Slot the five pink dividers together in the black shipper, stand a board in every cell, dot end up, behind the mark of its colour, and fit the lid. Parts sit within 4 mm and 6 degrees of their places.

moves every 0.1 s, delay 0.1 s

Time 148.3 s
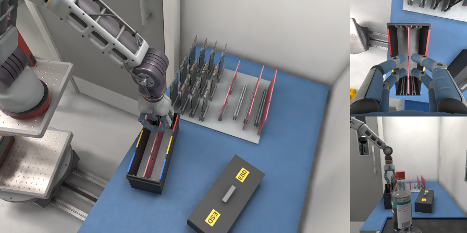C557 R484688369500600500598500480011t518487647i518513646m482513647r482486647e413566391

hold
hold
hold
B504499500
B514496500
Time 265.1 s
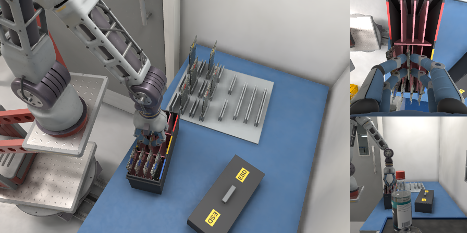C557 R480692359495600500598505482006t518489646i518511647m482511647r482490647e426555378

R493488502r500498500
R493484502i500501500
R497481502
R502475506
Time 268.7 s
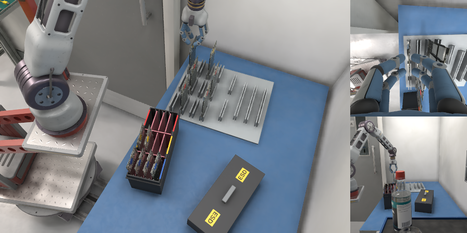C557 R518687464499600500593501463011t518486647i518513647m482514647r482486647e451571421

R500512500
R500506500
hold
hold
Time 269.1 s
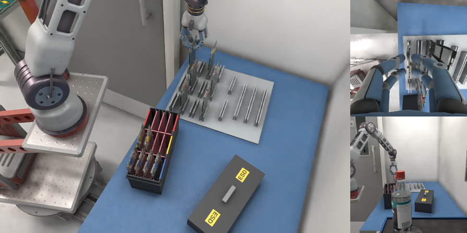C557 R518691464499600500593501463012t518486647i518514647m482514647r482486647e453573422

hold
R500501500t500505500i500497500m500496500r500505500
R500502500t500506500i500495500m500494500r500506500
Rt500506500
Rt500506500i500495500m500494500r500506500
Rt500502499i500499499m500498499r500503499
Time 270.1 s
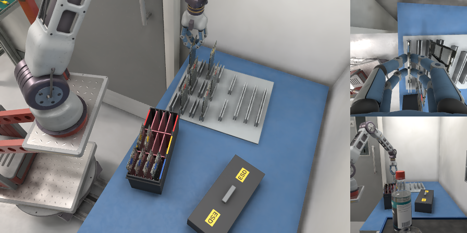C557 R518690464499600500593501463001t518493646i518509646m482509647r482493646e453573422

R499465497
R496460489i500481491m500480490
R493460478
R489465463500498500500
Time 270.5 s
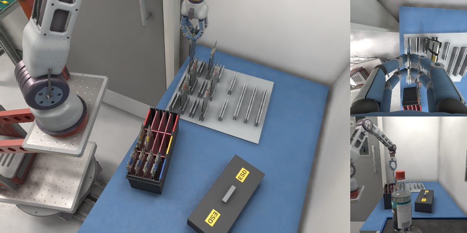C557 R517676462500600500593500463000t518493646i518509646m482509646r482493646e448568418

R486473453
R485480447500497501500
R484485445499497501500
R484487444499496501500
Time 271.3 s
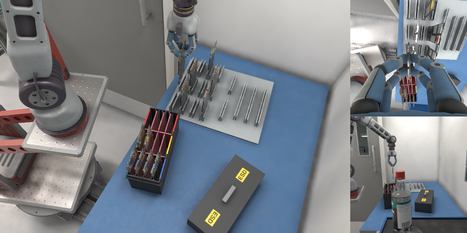C557 R504660420498600501596502470000t518493646i518509646m482509646r482493646e425555396

R483486445499496501500
R484486445499497501500
R484486444500497501500
R484487444500496501500
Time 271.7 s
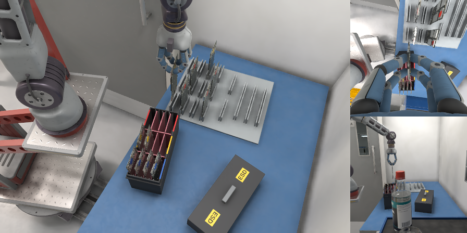C557 R498654398498600501597502475000t518493646i518509646m482509646r482493646e414553389

R484486445500496501500
R484486445499497500500
R484487445499497500500
R485490449
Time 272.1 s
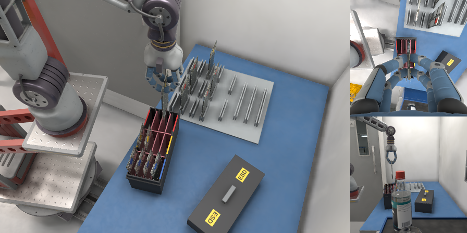C557 R491648375497600502598503480000t518493646i518509646m482509646r482493646e406552387

R487493455499498501500
R491500467
R495506479
R498508490
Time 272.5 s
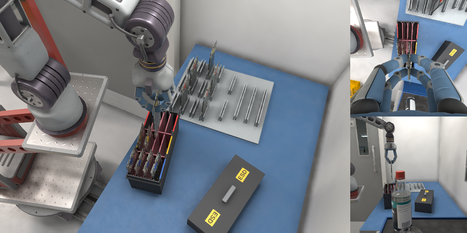C557 R486647359497600502598504483000t518493646i518509646m482509646r482493646e403552386

R499506496
hold
R501502501
hold
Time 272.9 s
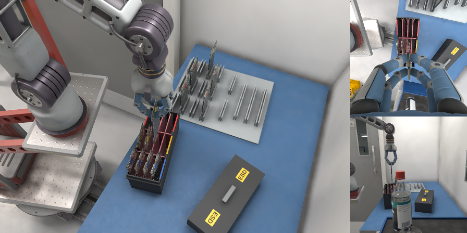C557 R486649357497600501598504483000t518493646i518509646m482509646r482493646e404552386

hold
hold
R500508500
R500517499
R500528499
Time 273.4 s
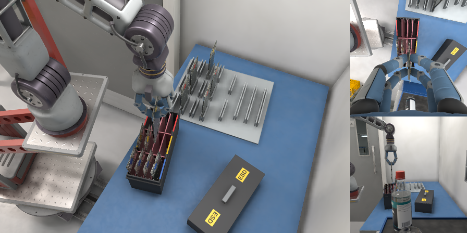C557 R486650358497600501598504483000t518493646i518509646m482509646r482493646e405552386

R500534500
R500535501
R500532500
R500534500
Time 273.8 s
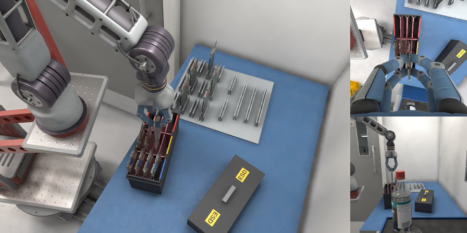C557 R486663358496600501598504483000t518493646i518509646m482509646r482493646e411552384

R500540500
R500545500
R500545500
R500538500
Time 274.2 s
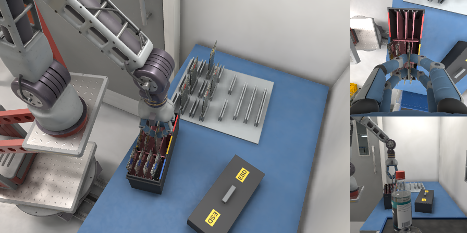C557 R486679358496600501598504483000t518493646i518509646m482509646r482493646e420554380

R500529500
R501518500
R501511500
R500504500
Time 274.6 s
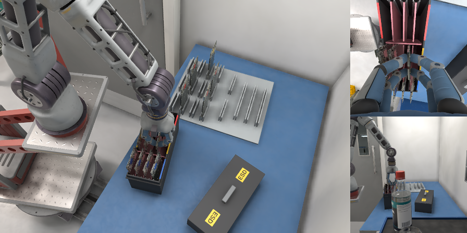C557 R486691358496600501598504483000t518493646i518509646m482509646r482493646e430556377

R500502500500500501500
hold
hold
hold
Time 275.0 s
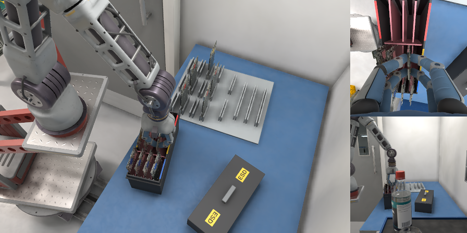C557 R486693358496600501598504483000t518493646i518509646m482509646r482493646e431557377

R500500500500499500500t500507497i500490496m500489496r500510496
Rt500501500i500499500m500499500r500501500
Rt500499500i500501500m500501500r500499500
hold
Rt500499499i500500499m500501499r500500499
R500500500t500499500i500501500r500499500
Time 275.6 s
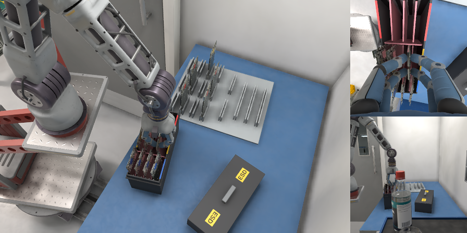C557 R486692358496600501599504484004t518491647i518511646m482511647r482491647e431557377

R500496500t500497500i500503500m500503500r500497500
R500492500i500503500
R496488501i500502500m500502500
R493487502t500499500i500500501
R493484502i500499500
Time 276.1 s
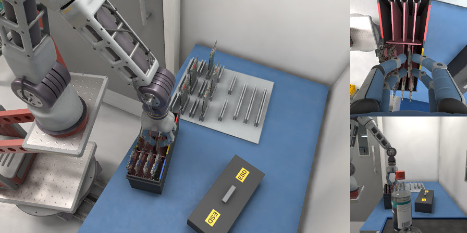C557 R486690358496600501599504484009t518488647i518514646m482513647r482488647e428556378

R498481502
R503476506
R507473513
R515477527500501500500
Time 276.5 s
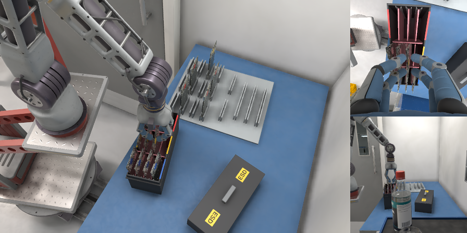C557 R484682359496600501599504484009t518488647i518513646m482513646r482488647e421554380

R521486540500502500500
R526494549500503500500
R528499552500503500500
R529501553500503499500
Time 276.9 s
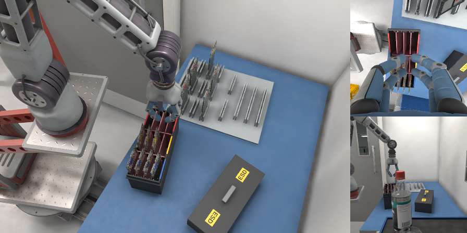C557 R492675373496600501598504481009t518488647i518513646m482513646r482488647e421554384

R529502553501504499500
R528501553501504499500
R528502553501504499500
R528501553500504499500
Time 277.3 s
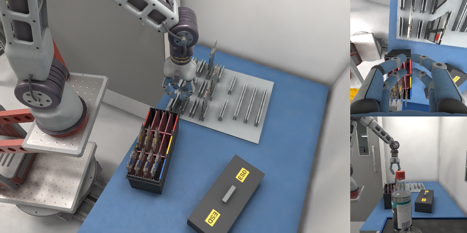C557 R504676395496600500597503476009t518488647i518513646m482513646r482488647e430556389

R529502553500504499500
R529502553500504499500
R528501553501504499500
R528501553501504499500
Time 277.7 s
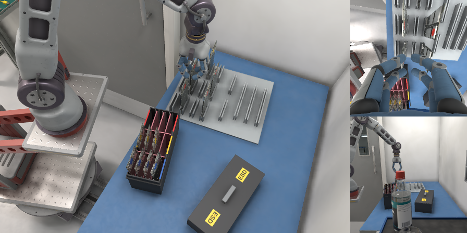C557 R515676416498600499596502471009t518488647i518513646m482513646r482488647e441560397

R528501552501503499500
R528502552500503499500
R528502551500503499500
R526504548500503499500
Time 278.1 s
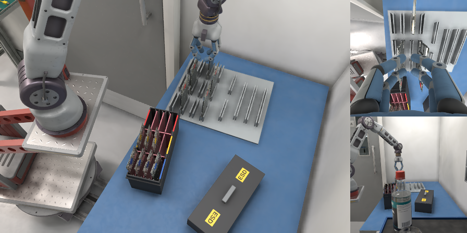C557 R527677437499600499594501466009t518488647i518513646m482513646r482488647e451567407

R523506542
R516509531501501500500
R510511519501501500500
R504510508
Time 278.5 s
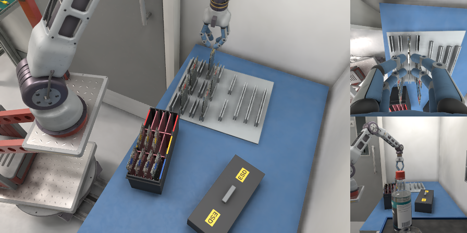C557 R536679455499600499593501463009t518488647i518513646m482513646r482488647e460575417

R502507502
hold
R500502499
hold
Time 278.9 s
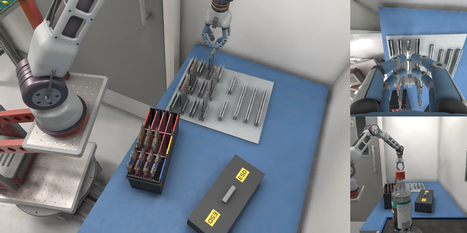C557 R537682457499600500593501463009t518488647i518513646m482513646r482488647e462577418

R500501500
hold
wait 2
R500505500t500498500i500501500m500501500r500498500
R500511501
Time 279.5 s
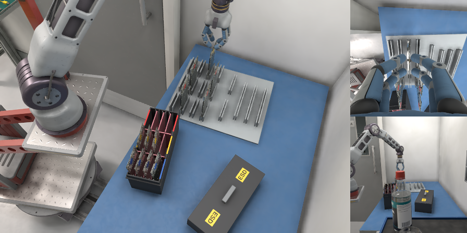C557 R537683457499600500593501463009t518488647i518513646m482513646r482488647e462577418

R500516501
R500516501i500501500
R500514500
R500512500
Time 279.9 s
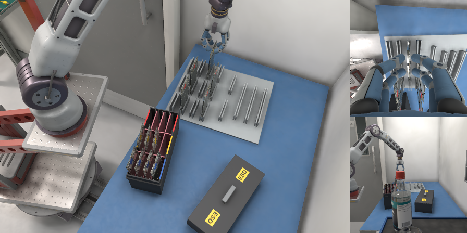C557 R537689457499600500593501463012t518486647i518514646m482514646r482486647e464579419

R500507500
R500503500
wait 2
R500500500t500504500i500497500m500497500r500504500
R500501500t500505500i500495500m500495500r500506500
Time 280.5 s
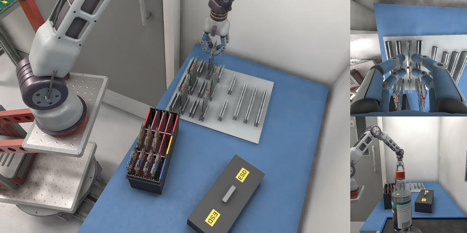C557 R537691457499600500593501463012t518486647i518514646m482514646r482486647e465580420

Rt500505500
Rt500505500i500495500m500495500r500506500
Rt500505500i500498500m500495500r500506500
R500499500t500504498i500495498m500495498r500506497
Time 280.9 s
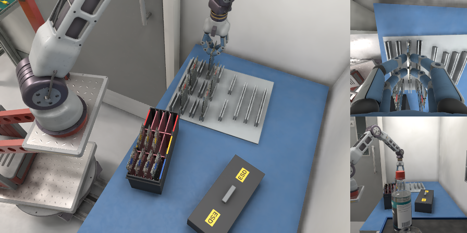C557 R537692457499600500593501463004t518491647i518510647m482510647r482491647e465580420

R500493500t500508495i500487493m500487493r500513493
R500484500t500512493i500479489m500480489r500519489
R500473500
R499466498t500512494i500481491
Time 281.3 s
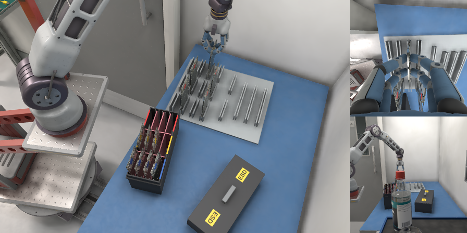C557 R537689457499600500593501463001t518492646i518509646m482509646r482492646e464579420

R495460489i500482491
R490460479500499500500
R485465465500498500500
R481473456500497500500
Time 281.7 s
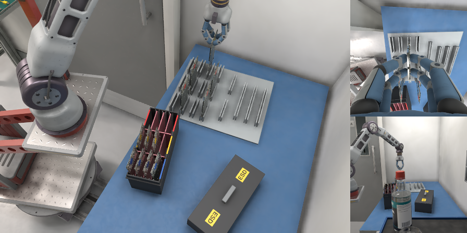C557 R535674453499600500593501463000t518492646i518508646m482509646r482492646e457573415

R478480450
R476485449500497501500
R476486448500497501500
R477486448500496501500
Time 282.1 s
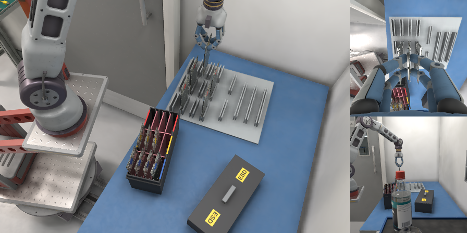C557 R527665434499600501594501466000t518492646i518508646m482509646r482492646e446563404

R477486448499496501500
R477487448499496501500
R476486448500497501500
R477486448500497501500
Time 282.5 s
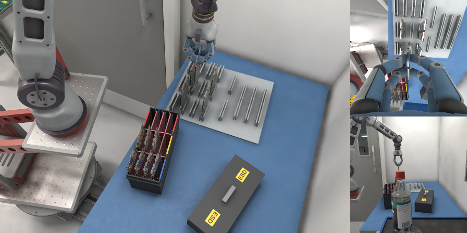C557 R517659413498600501596502472000t518492646i518508646m482509646r482492646e433557394

R477486448499497501500
R477486448499496501500
R477486447500496501500
R476486448500497501500
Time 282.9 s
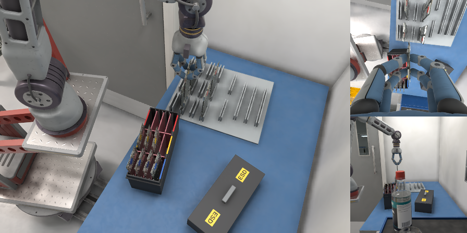C557 R508653392497600501597503476000t518492646i518508646m482509646r482492646e422554388

R477486448500497500500
R477487449499497500500
R479490452499498501500
R481493458499498501500
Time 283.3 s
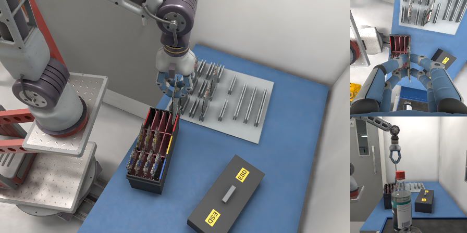C557 R498648370497600502598503481000t518492646i518508646m482509646r482492646e412552385

R486501469
R491506480
R497508491
R499505497
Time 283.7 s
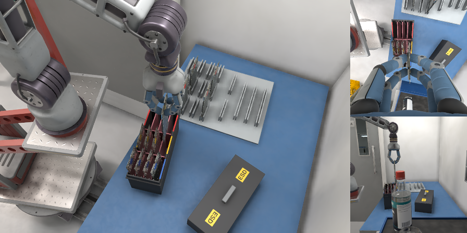C557 R492648357496600502598504482000t518492646i518508646m482509646r482492646e409552384

R500503500
R500502500
hold
hold
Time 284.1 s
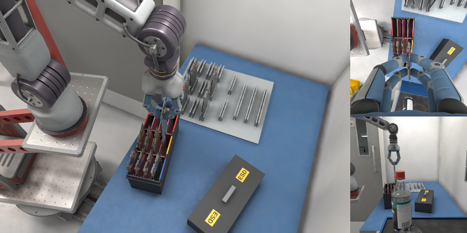C557 R492649356496600501598504482000t518492646i518508646m482509646r482492646e410552384

hold
R501508500
R502517500500500501500
R502529500
R501535500499500501500
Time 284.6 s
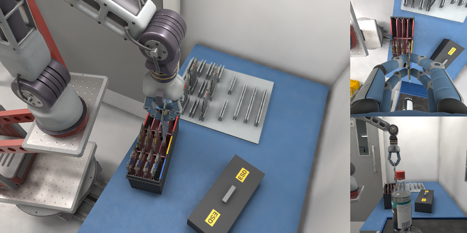C557 R492652356496600501598504482000t518492646i518508646m482509646r482492646e412552383

R500534500
R500532500
R500534500
R501540500
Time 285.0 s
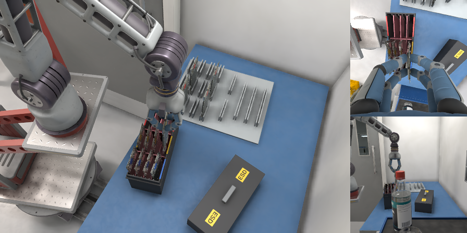C557 R492666356495600500598505482000t518492646i518508646m482509646r482492646e418553381

R500544500
R500545500
R500539500
R500530500
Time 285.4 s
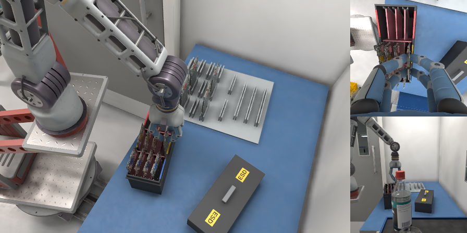C557 R492683356495600500598505482000t518492646i518508646m482509646r482492646e429556378

R500519500
R501511500
R501504500500500500500
hold
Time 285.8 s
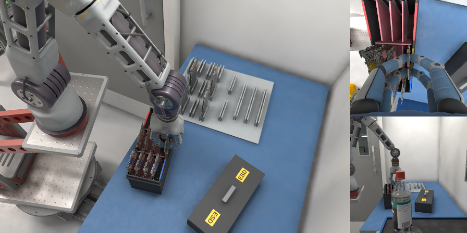C557 R492692356495600500598505482000t518492646i518508646m482509646r482492646e436558376

hold
Rt500506497i500491496m500490496r500510496
Rt500499500i500499500m500499500r500501500
R500501500500501500500i500501500m500501500r500499500
hold
Rt500500499i500501500m500501500r500499500
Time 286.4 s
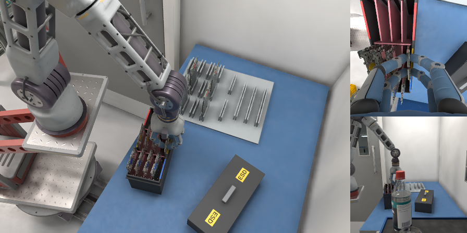C557 R492692356495600500598505482003t518490646i518510646m482510646r482491647e436558376

R500499501500500501500t500499500i500501500
R500496500t500498500i500502500m500502500r500498500
R500492500
R496488501i500501500
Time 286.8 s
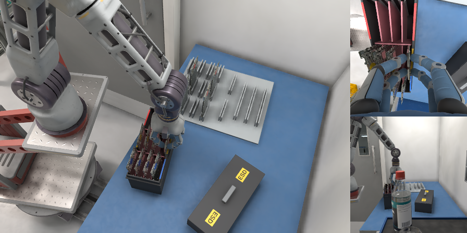C557 R492692356494600500598506482006t518489646i518511646m482512646r482490647e436558376

R493487502t500499500r500498500
R493485502
R497483502
R501479506t500499500
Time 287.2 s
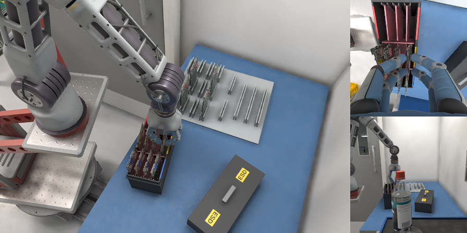C557 R490686357494600500598506482008t518488646i518512646m482513646r482488647e431557377

R505477513i500501500
R509482526500502499500
R512489538500503499500
R515495548500505499500
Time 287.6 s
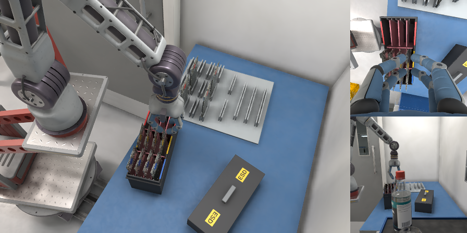C557 R493678364495600500598505480009t518487646i518513646m482513646r482487647e425555381

R516498552500506499500
R517501554501507498500
R517501554501506498500
R517500553500506498500
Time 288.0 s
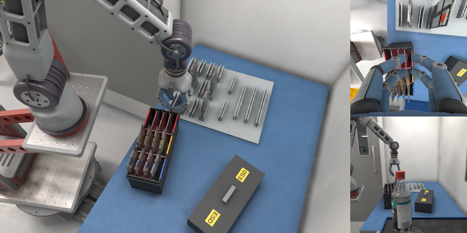C557 R499678385497600500596503472010t518487646i518513646m482513646r482487647e427555386

R516501552500506498500
R515503548501506498500
R513505541501504499500
R509509529
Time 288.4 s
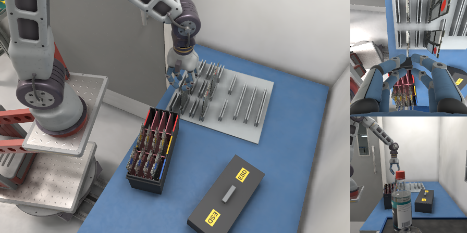C557 R506678405499600500593501464010t518487646i518513646m482513646r482487647e432557392

R505511517500501500500
R503509507
R501506502
R500504500
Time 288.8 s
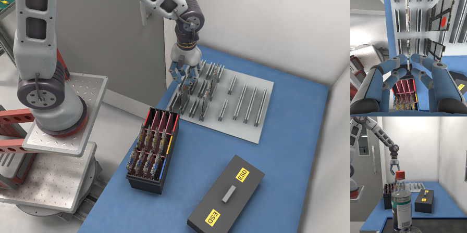C557 R508682412499600499593501463010t518487646i518513646m482513646r482487647e437558396

hold
R500501500
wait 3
R500505501t500499500i500501500m500501500r500499500
R500510501
